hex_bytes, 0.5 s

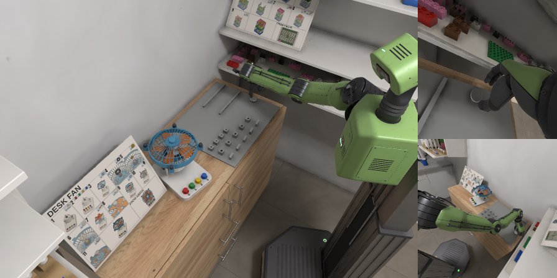R 256 1174 1386, 0 100 0, 73 0 68, 50, tips 15 14 124, 24 79 125, 6 80 125, -10 40 66. Base. Camera 2041, 1 74 67, 100 -1 0

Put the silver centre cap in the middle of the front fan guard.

84A7EC8F77F67FB63F7B2800800800800800800800800800800800800800800800
